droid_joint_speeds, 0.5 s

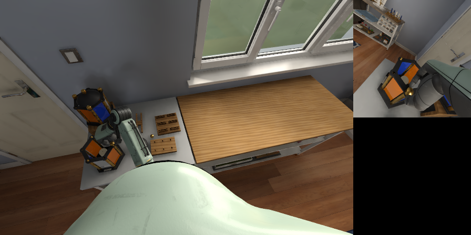R joints -20 14 105 33 -98 -51, 502 284 930, 0 0 -100, 14 99 0, 15, tips 18 32 149, 22 78 150, 8 54 84, -13 50 75. Torso joints 698. Base. Camera 101 -13 1667, 56 -10 -82, -18 -98 0

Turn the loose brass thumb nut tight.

[0.00, 0.00, 0.00, 0.00, 0.00, 0.00, 1.00, -0.025, 0.025, -0.002, 0.026, -0.024, -0.002, 0.000, 0.000, 0.000, 0.000, 0.000, 0.000, 0.000, 0.000, 0.000, 0.000]
